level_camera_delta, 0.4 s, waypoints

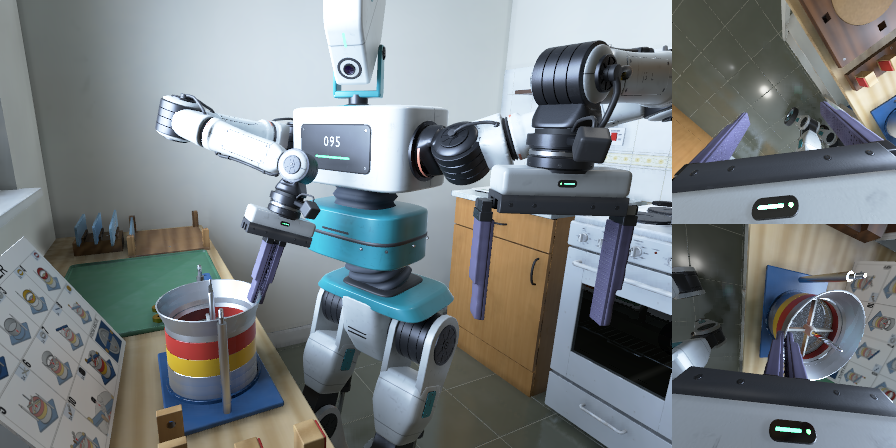R -150 323 722, -31 94 -15, -84 -35 -41, 3. L 240 210 438, 0 100 0, -100 0 8, 128. Base. Camera 484, 0 24 97, 100 -1 0

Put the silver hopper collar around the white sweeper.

R500500500500500500533 B500500500
